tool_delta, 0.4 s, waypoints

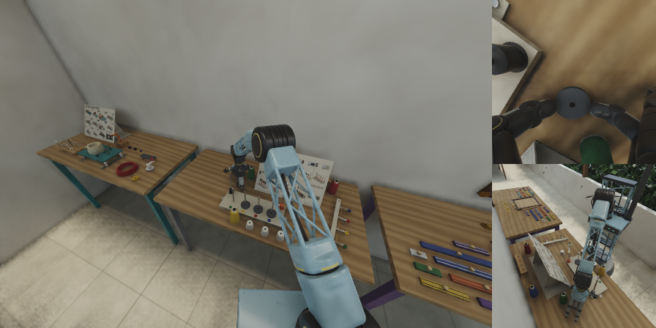R -44 837 804, 0 100 0, -22 0 98, 48, tips 0 -38 160, 30 119 162, 0 34 161, -30 124 157. Base. Camera 827, 0 64 77, 100 0 0

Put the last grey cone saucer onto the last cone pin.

R499500503500500500482t500504498i500506494m500497499r500500500 B500500500
